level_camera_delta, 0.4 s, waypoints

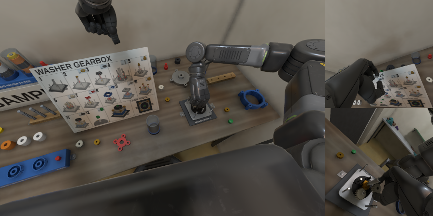R 160 483 300, -9 100 -3, 33 0 -94, 13, tips 15 26 125, 15 65 126, 7 44 67, -9 41 60, -21 41 54. L -150 224 363, 1 100 0, 60 0 -80, 6, tips 17 -32 106, 18 -62 108, 6 -44 75, -10 -40 66, -22 -39 59. Base. Head -12 59. Camera 567, 0 87 49, 100 -1 0

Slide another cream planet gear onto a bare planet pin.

R500507500500500500487t500507498i501492498m500500500r500500500l500500500 L500500500500500500499t500500500i500500500m500500500r500500500l501500500 B500500500
